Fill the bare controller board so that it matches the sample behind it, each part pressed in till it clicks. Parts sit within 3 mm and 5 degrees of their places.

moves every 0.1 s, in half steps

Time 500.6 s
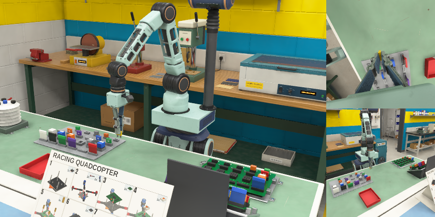C519 R455659635500600500451500413007e503531681

R594502448
R595502450
R595502452
R597500451500500500500
R597502451
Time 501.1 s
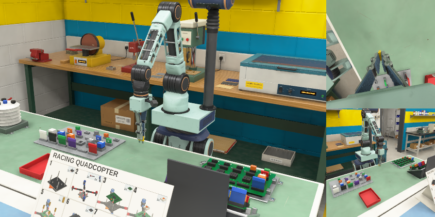C519 R482660621499600500451500413007e509530680

R597502451
R596502454
R598502453
R598502455
R598502455
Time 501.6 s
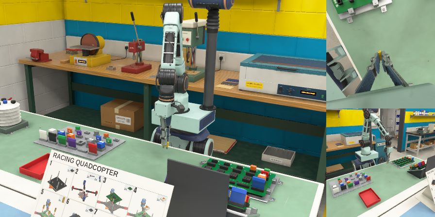C519 R509660608499600501451500413007e513532673

R599502457
R599502457
R599502457
R600502459
R601502461
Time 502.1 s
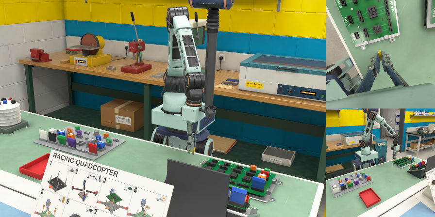C519 R536661596500600501451500413007e519535662

R599502461
R601502461e540522459
R601502462
R601502462
R599502463
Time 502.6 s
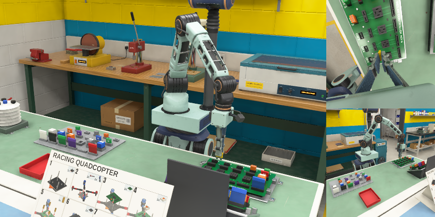C519 R564661586500600501451501413007e529543649

R602504464
R598508466
R589512469
R574518475
R548524484
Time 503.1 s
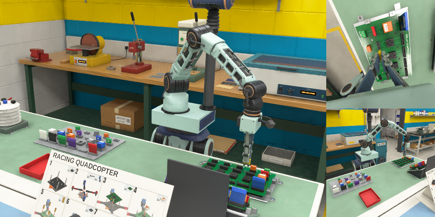C519 R589664577499600501451501413007e542554639

R521526492
R506516498
R500504500
hold
hold
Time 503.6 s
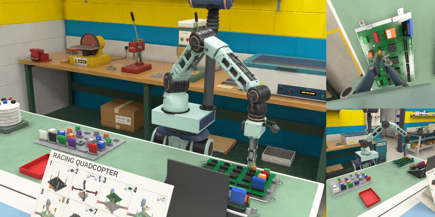C519 R592668576500600500451500413007e544556637

R500506500
R500510500
R499514498
R499514498
R500518500
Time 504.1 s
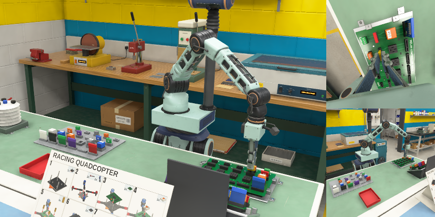C519 R592670576500600500451500413007e544558636

R500520500
R500526500
R500528500
R500526500
hold
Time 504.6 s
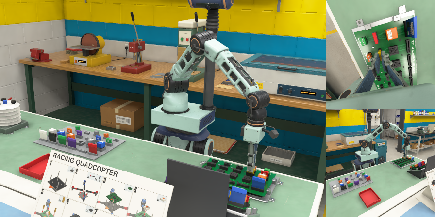C519 R592673576500600500451500413007e545559635

R500508500
R500500500
R500498500
hold
hold
R500498500500500500516
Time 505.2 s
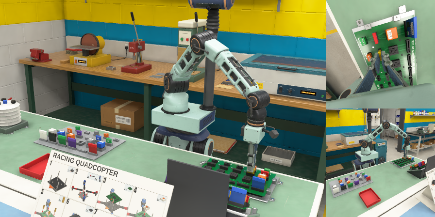C519 R592673576500600500451500413007e545558635

hold
hold
hold
R500490500
R498472501
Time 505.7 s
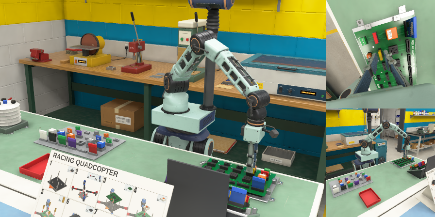C519 R592672576500600500451500413023e545558636

R481458507
R452458520
R426470530
R409484536
R401494539
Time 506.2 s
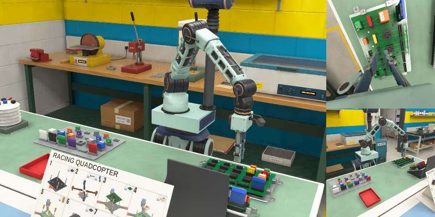C519 R577663582501600500451500413023e535547644

R401498539
R401498539501500502519
R399498539
R399498539
R399500539
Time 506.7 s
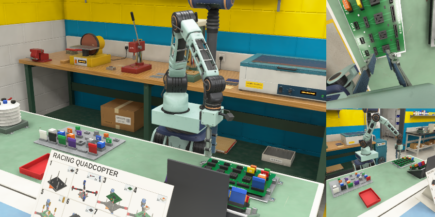C519 R550663592501600499451500413042e523538657

R399500539
R399498539
R399498539
R401498539
R399498539
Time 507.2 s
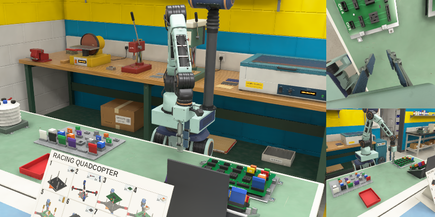C519 R522662603500600499451500413042e515533669

R401500539
R401500539
R401498539
R399498539
R399498539
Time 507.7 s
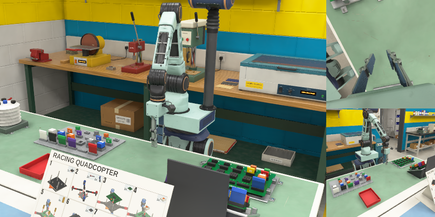C519 R494662614500600499451499413042e510531676

R401500539
R401500539502500499500
R401498539
R399498539501500502500
R399498539
